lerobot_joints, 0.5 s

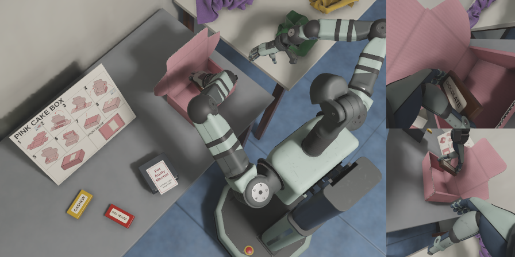R joints 138 59 34 117 32 -11 -81, 468 -234 154, -1 -1 -100, 67 74 -1, 81, tips 13 -11 103, 17 89 104, 3 89 106, -11 90 102. L joints 121 4 51 99 51 11 1, 540 23 125, -2 1 -100, -100 2 2, 81, tips 13 19 98, 18 -96 100, 3 -95 102, -11 -95 100. Torso joints 698. Base. Camera -32 560 1585, 28 -25 -93, -62 -79 2
{"right_j1.pos": 138.5, "right_j2.pos": 59.4, "right_j3.pos": 33.9, "right_j4.pos": 117.0, "right_j5.pos": 31.9, "right_j6.pos": -10.9, "right_j7.pos": -80.6, "right_grip.pos": 100, "right_thumb_x.pos": 12.9, "right_thumb_y.pos": -10.5, "right_thumb_z.pos": 103.2, "right_index_x.pos": 17.5, "right_index_y.pos": 89.1, "right_index_z.pos": 104.1, "right_middle_x.pos": 3.4, "right_middle_y.pos": 89.0, "right_middle_z.pos": 105.6, "right_ring_x.pos": -10.6, "right_ring_y.pos": 90.1, "right_ring_z.pos": 102.2, "left_j1.pos": 121.1, "left_j2.pos": 3.7, "left_j3.pos": 50.6, "left_j4.pos": 98.6, "left_j5.pos": 50.8, "left_j6.pos": 10.6, "left_j7.pos": 1.5, "left_grip.pos": 100, "left_thumb_x.pos": 13.3, "left_thumb_y.pos": 19.1, "left_thumb_z.pos": 98.5, "left_index_x.pos": 17.8, "left_index_y.pos": -96.2, "left_index_z.pos": 99.6, "left_middle_x.pos": 3.4, "left_middle_y.pos": -95.4, "left_middle_z.pos": 102.1, "left_ring_x.pos": -10.6, "left_ring_y.pos": -94.8, "left_ring_z.pos": 99.8, "t1.pos": 698.2, "forward.pos": 0.0, "left.pos": 0.0, "turn_left.pos": 0.0}

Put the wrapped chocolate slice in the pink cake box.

{"right_j1.pos": 138.4, "right_j2.pos": 59.1, "right_j3.pos": 34.1, "right_j4.pos": 117.1, "right_j5.pos": 31.9, "right_j6.pos": -10.8, "right_j7.pos": -80.2, "right_grip.pos": 100, "right_thumb_x.pos": 13.2, "right_thumb_y.pos": -10.4, "right_thumb_z.pos": 103.7, "right_index_x.pos": 17.4, "right_index_y.pos": 89.3, "right_index_z.pos": 104.0, "right_middle_x.pos": 3.4, "right_middle_y.pos": 89.2, "right_middle_z.pos": 105.6, "right_ring_x.pos": -10.8, "right_ring_y.pos": 89.7, "right_ring_z.pos": 101.7, "left_j1.pos": 117.0, "left_j2.pos": -12.5, "left_j3.pos": 52.7, "left_j4.pos": 79.2, "left_j5.pos": 58.3, "left_j6.pos": 2.9, "left_j7.pos": 9.4, "left_grip.pos": 100, "left_thumb_x.pos": 11.5, "left_thumb_y.pos": 16.0, "left_thumb_z.pos": 99.5, "left_index_x.pos": 17.7, "left_index_y.pos": -88.2, "left_index_z.pos": 102.6, "left_middle_x.pos": 3.4, "left_middle_y.pos": -92.3, "left_middle_z.pos": 103.0, "left_ring_x.pos": -10.3, "left_ring_y.pos": -89.8, "left_ring_z.pos": 101.5, "t1.pos": 698.2, "forward.pos": 0.0, "left.pos": 0.0, "turn_left.pos": 0.0}
